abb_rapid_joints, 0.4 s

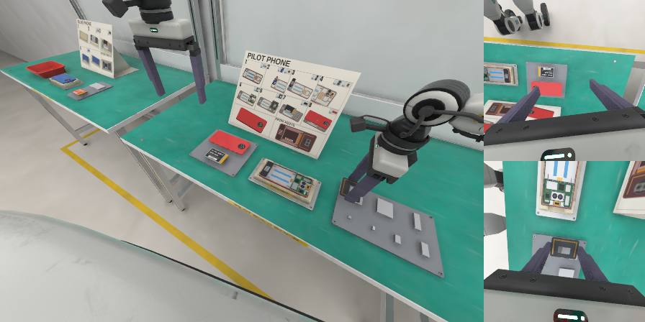R joints 104 41 -108 99 -81 80 -22, 474 -200 67, 0 0 -100, 98 -22 0, 69. L joints -48 138 52 75 121 -92 23, 520 335 236, 0 0 -100, 0 100 0, 128. Torso joints 298. Base. Camera 144 24 463, 62 20 -76, 31 -95 0
T_ROB_R: MoveAbsJ [104.3,41.2,-108.4,99.1,-80.8,79.8,-21.9], vmax, fine, tool0;
T_ROB_R: g_MoveTo 68.7;
T_ROB_L: MoveAbsJ [-47.7,138.2,51.7,74.9,120.8,-91.6,23.2], vmax, fine, tool0;
T_ROB_L: g_MoveTo 128.0;
Set_torso [297.5];
Set_base [0.0,0.0,0.0];

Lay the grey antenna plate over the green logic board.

T_ROB_R: MoveAbsJ [102.8,27.8,-107.0,95.6,-79.6,77.9,-12.2], vmax, fine, tool0;
T_ROB_R: g_MoveTo 66.8;
T_ROB_L: MoveAbsJ [-47.7,138.2,51.7,75.0,120.8,-91.5,23.2], vmax, fine, tool0;
Set_torso [298.5];
Set_base [0.0,0.1,0.0];
